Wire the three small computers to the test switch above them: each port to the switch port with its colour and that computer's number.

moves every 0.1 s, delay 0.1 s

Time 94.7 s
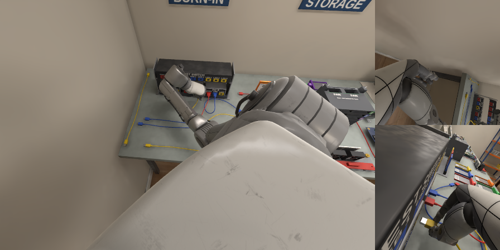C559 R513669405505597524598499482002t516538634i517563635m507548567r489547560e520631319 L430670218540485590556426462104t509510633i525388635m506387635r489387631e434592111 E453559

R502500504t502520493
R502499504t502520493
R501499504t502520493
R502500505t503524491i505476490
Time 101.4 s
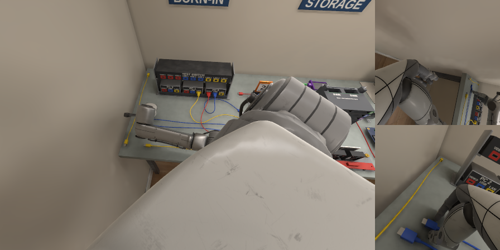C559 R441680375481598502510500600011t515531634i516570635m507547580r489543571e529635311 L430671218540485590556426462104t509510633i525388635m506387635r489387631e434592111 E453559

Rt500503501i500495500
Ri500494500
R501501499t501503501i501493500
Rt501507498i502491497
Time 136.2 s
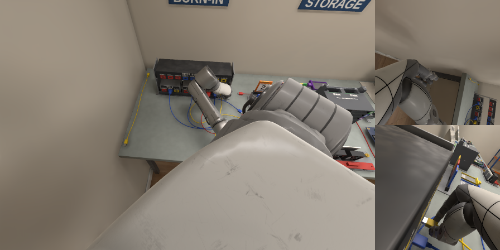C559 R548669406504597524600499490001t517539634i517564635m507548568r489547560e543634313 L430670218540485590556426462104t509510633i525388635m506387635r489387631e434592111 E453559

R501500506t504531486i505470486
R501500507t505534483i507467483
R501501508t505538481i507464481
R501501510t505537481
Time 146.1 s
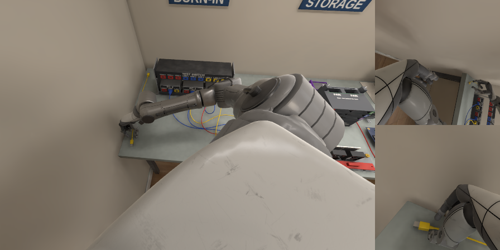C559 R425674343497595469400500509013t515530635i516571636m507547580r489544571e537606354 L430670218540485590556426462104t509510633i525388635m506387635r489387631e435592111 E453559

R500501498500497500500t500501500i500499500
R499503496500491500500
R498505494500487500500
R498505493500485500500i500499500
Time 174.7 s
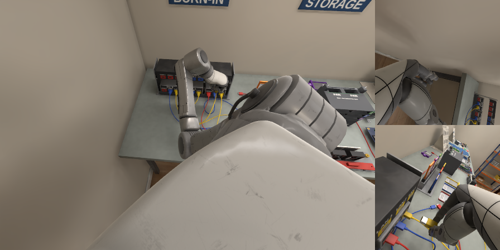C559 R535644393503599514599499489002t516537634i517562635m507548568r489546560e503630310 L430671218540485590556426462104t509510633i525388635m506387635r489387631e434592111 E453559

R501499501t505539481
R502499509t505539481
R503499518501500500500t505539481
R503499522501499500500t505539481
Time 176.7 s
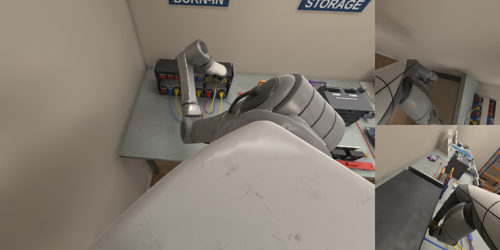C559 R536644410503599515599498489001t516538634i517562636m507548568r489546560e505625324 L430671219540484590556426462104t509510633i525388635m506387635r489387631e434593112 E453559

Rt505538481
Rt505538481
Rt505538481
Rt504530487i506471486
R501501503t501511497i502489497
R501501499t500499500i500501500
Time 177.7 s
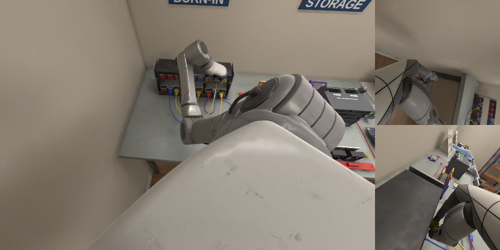C559 R536644409503599515599498490005t516535634i517564636m507548568r489546560e505625322 L430671218540485590556426462104t509510633i525388635m506387635r489387631e434592110 E453559

R501493495t499496500i499504500m500499503r500499503
R501490495t499497500i499505500m500497505r500498506
R500487493t500499500i500502500m500499508r500497507
R500486490i500501500m500500505r500498507
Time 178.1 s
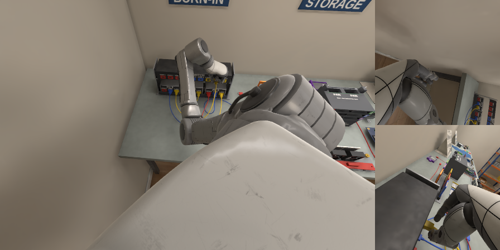C559 R536640407503599515599498490009t515532634i516569636m507546572r489544564e504625322 L430671218540485590556426462104t509510633i525388635m506387635r489387631e434592111 E453559

R501484483499497500500t500497500i500503500m500500503
R503483477498492500500m499500502r500500503
R512486479498487500500m499500502
R523490486498484500500m500500502e522512490
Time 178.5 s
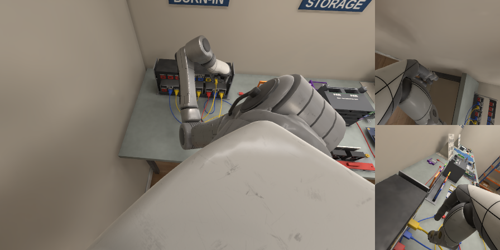C559 R537634399502599514600498498013t515530634i517571636m507546577r489543570e504627318 L430671218540485590556426462104t509510633i525388635m506387635r489387631e434592111 E453559

R530496498498483500500m500500502e529510496
R532501507497482500500m500500502r500500501
R533504512497482500500m500501502
R532505513498482500500
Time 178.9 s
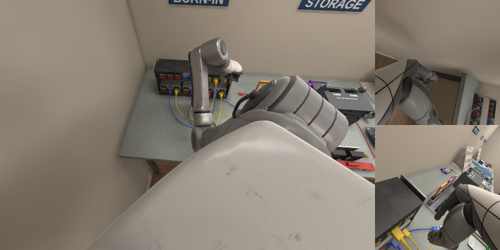C559 R549632399499599510597499525014t515529634i517572636m507546579r489543571e515631316 L430670218540485590556426462104t509510633i525388635m506387635r489387631e434592111 E453559

R531505513499482499500
R531504513499482499500
R532504513499482499500
R532505513499482499500
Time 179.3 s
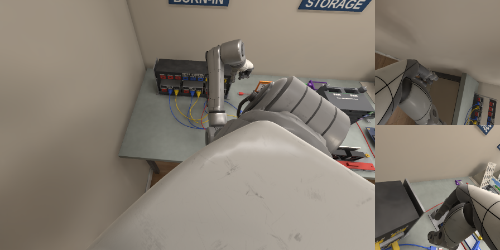C559 R562635405497600506586499551014t515529634i517572636m507547580r489543572e528633317 L430670218540485590556426462104t509510633i525388635m506387635r489387631e434592111 E453559

R531506513499482499500
R530507513499482499500e537498499
R528511513499482499500
R526516512499482499500
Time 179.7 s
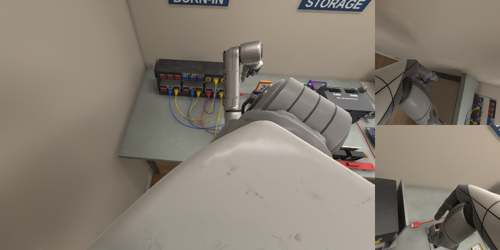C559 R575638411498600503569499573014t515529634i517572636m507547580r489543572e543632317 L430670218540485590556426462104t509510633i525388635m506387635r489387631e434592111 E453559

R521522510499482499500
R516527509500482499500
R510530508500482498500
R505532506500483498500
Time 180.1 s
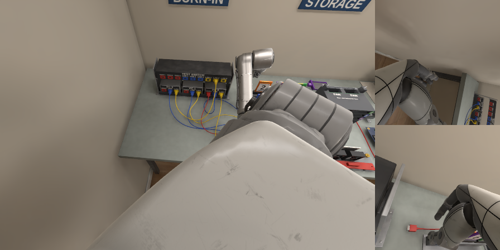C559 R583648416500600500546500589014t515529634i517572636m507547580r489543572e556631315 L430670218540485590556426462104t509510633i525388635m506387635r489387631e434592111 E453559

R502533504500483499500
R500534503500482498500
R500534504500482498500
R500532504500483499500
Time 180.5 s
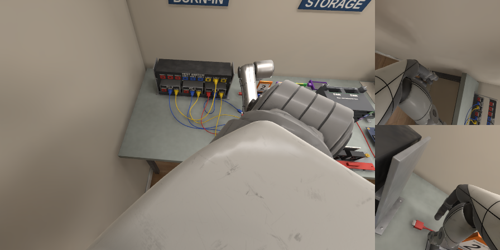C559 R584663418504600499520500598014t515529634i517572636m507547580r489543572e563631310 L430670218540485590556426462104t509510633i525388635m506387635r489387631e434592111 E453559

R500529503500488499500
R500524502501494500500
R499514501
hold
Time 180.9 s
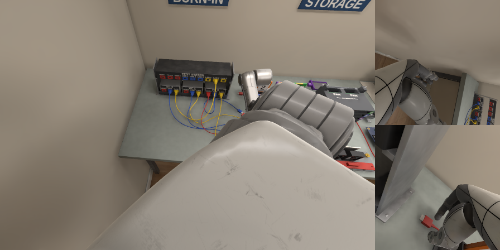C559 R584674419505600500504500600014t515529634i517572636m507547580r489543572e567629309 L430670218540485590556426462104t509510633i525388635m506387635r489387631e434592111 E453559

hold
hold
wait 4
R499499499
hold
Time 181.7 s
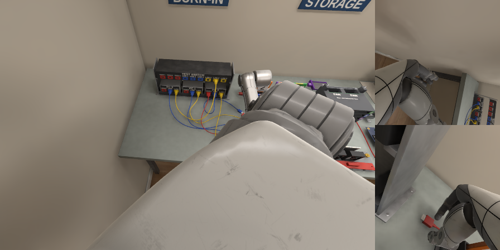C559 R584675419505600500505500600014t515529634i517572636m507547580r489543572e567630309 L430670218540485590556426462104t509510633i525388635m506387635r489387631e434592111 E453559

hold
hold
R501505506
R502510512500501500500
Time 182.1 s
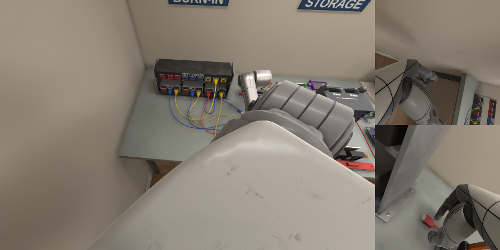C559 R584675420505600500505500600014t515529634i517572636m507547580r489543572e567630309 L430670218540485590556426462104t509510633i525388635m506387635r489387631e434592111 E453559

R501511510
R500510504
R500508500
R500504499
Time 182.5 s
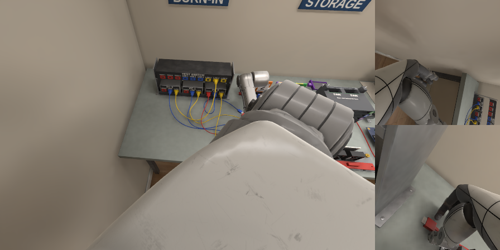C559 R585680423505600500505500600014t515529634i517572636m507547580r489543572e566629313 L430670218540485590556426462104t509510633i525388635m506387635r489387631e434592110 E453559

hold
hold
R500502499499500500500t500502500i500498500
Rt501505500i500495500
hold
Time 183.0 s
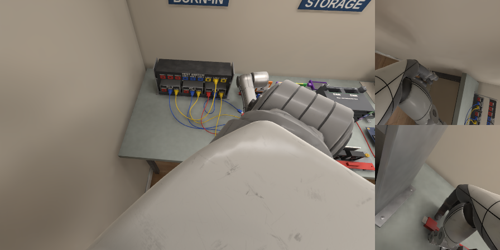C559 R585680424505600500505499600014t515529634i517572636m507547580r489543572e566629314 L430670218540485590556426462104t509510633i525388635m506387635r489387631e434592111 E453559

Rt501504500i501494500
Rt501504500i501492499
Ri501492499
Rt500500499i500496499
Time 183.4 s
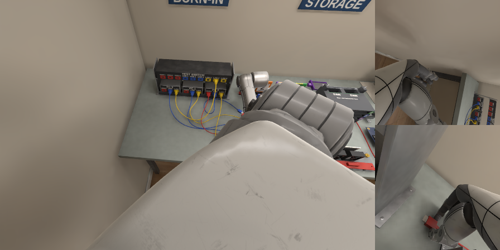C559 R585680424505600500505499600007t516535634i517569636m507547580r489543572e566629314 L430670218540485590556426462104t509510633i525388635m506387635r489387631e434592111 E453559

Rt500507498i501489497m500500499r500501499
Rt501515495i503482494m500500496r500500497
Rt502520493i504478492r500500497
Rt502519493m500500497r500500497
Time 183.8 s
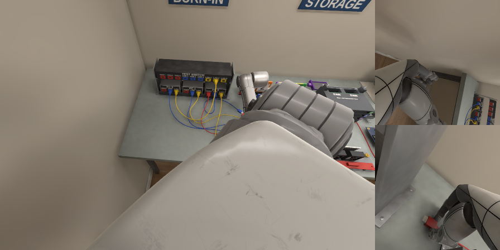C559 R585680424505600500505499600006t516535634i516567636m507547579r489544570e566629314 L430670218540485590556426462104t509510633i525388635m506387635r489387631e434592111 E453559

Rt501519494m500500497r500500497
Rt501518494m500500497r500500497
Rt501518494m500500497r500500497
Rt501518494m500500497r500501497
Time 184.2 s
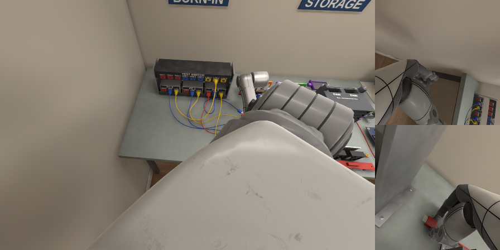C559 R585680424505600500505499600005t516536634i517567636m507548574r489543566e566629314 L430670218540485590556426462104t509510633i525388635m506387635r489387631e434592111 E453559

R499502498t501518494m500500497r500501497
R496501498t501518494m500500497r500501497
R492500499t501518494m500500497
R486500500t501519494m500501497r500501498
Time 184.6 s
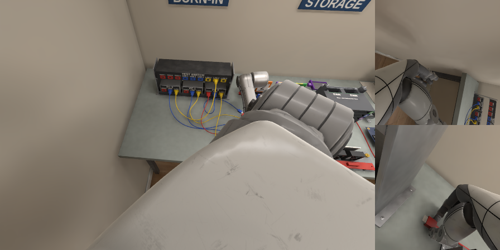C559 R584680423505600500506500600005t516536634i517566636m507548571r489545562e565629313 L430670218540485590556426462104t509510633i525388635m506387635r489387631e434592111 E453559

R482499500t502519494
R483500500t502519494r500502499
R486501500t501514496i502484495r500501500
R492502500t500505499i500495499r500500501
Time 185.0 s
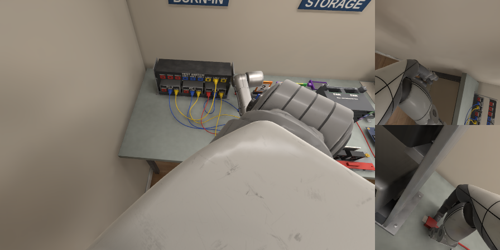C559 R578680424505600500505500600005t516536634i517566636m507549568r489546560e562630313 L430670218540485590556426462104t509510633i525388635m506387635r489387631e434592111 E453559

Rt500500499i500501500
Rt500500499r500499500
Ri500502500
Rt500501500i500502500
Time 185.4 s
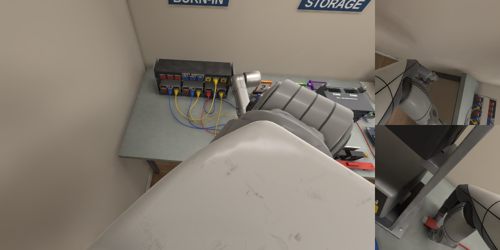C559 R576680424505600500506500600008t516533634i517567636m507549568r489546561e560630314 L430670218540485590556426462104t509510633i525388635m506387635r489387631e434592111 E453559

Rt500498500i500504500
Rt499496500i500507500m500500502r500499503
Rt499495500i499508500m500498507r500499506
Rm500499505r500498507
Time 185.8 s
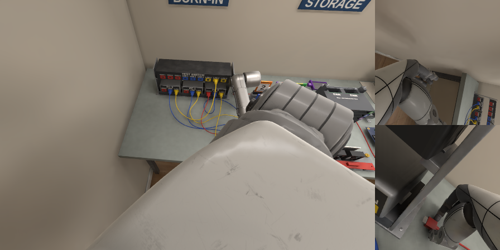C559 R576680424505600500506500600011t515532634i517568635m507549568r489545561e561630313 L430670218540485590556426462104t509510633i525388635m506387635r489387631e434592111 E453559

Rt499496501i499506501m500498505r500499506
Rt500498501i500503501m499500507r500500505
Rt500504500i500498500
R500501499t501513497i501489498m500501501r500500499
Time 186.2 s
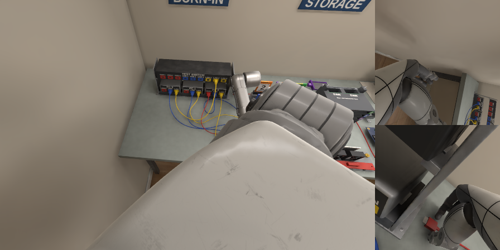C559 R576680424505600500505500600015t515528634i516574635m507546576r489543570e561630313 L430670218540485590556426462104t509510633i525388635m506387635r489387631e434592111 E453559

Rt502520494i503482495m500500496r500500497
R501501500500500501500t501514496i502485496
R502500499500500507500t500504499i501495499m500500497r500500497
R503500499501500514500t499495501i499504501m500500497r500500497
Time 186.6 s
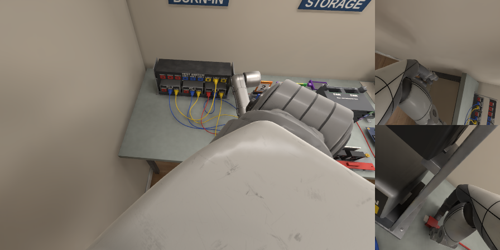C559 R576680424505600500506500600005t516537633i517568634m507547576r489544568e561630313 L430670218540485590556426462104t509510633i525388635m506387635r489387631e434592111 E453559

R505500499501500517500
R505500499501500516500m500500501r500501500
R503500500500500510500t499497501m500500503r500500502
Rm500500504r500500503
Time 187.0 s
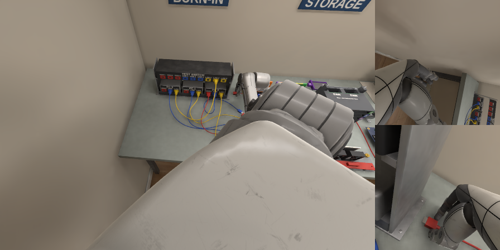C559 R576680424482598501505500600010t516533633i517571635m507547573r489544566e565629314 L430670218540485590556426462104t509510633i525388635m506387635r489387631e434592111 E453559

hold
Rr500500502
Rt501509498i501491498r500500501
Rt502522493i503479493m500501499r500500498
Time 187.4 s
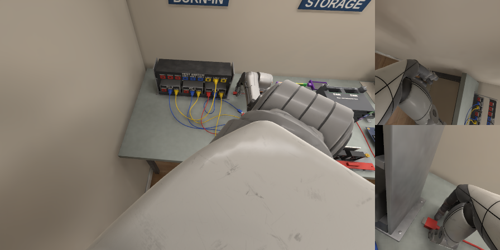C559 R576680424479598501505500600011t516532634i517572635m507547577r489544569e566628314 L430670218540485590556426462104t509510633i525388635m506387635r489387631e434592111 E453559

Rt504534486i505468486m500500497r500500497
Rt503530487m500500497r500500497
Rt503530487m500500497r500500497
Rt503531486i503470486m500500497r500501497
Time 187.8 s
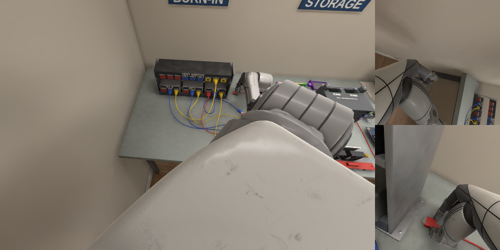C559 R576680424479598501505501600004t516537633i519567634m507547574r489544566e566628314 L430670218540485590556426462104t509510633i525388635m506387635r489387631e434592111 E453559

Rt503531485i503469485m500500497r500501497
Rt504532485i504468485m500500497r500501497
Rt504532485i504467484m500501497
R500494499t504532485r500501498
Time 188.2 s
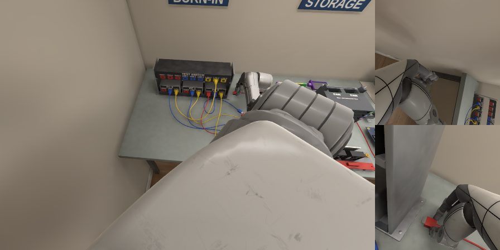C559 R576680424479598501505501600003t517538633i518567634m507547571r489545562e566628314 L430670218540485590556426462104t509510633i525388635m506387635r489387631e434592111 E453559

R500485499t504533484m500501498
R500474500t504533484m500501499r499501499
R501465500t504533484
R501457500t503532484
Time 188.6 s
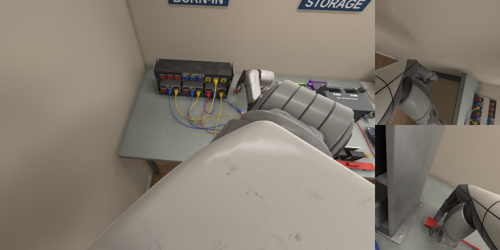C559 R576674424479598501505500600004t516537633i517567634m507548568r489546560e567628314 L430670218540485590556426462104t509510633i525388635m506387635r489387631e434592111 E453559

R500450500t503532484
R500447500t503532485e507493508
R500446501t503532485
R500445501501500501500t503532485
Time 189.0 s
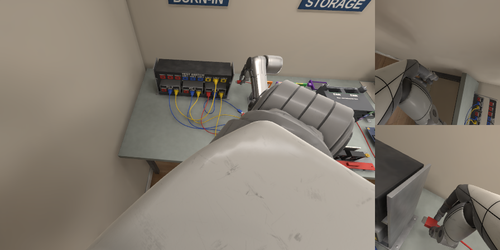C559 R576654424480598501506500600004t517538633i517567634m507549568r488546560e571626315 L430670218540485590556426462104t509510633i525388635m506387635r489387631e434592111 E453559

R502445500502501501500t503532485
R503446499504503502500t503532485
R504445499508505504500t503532485
R505446498511507505500t503532485
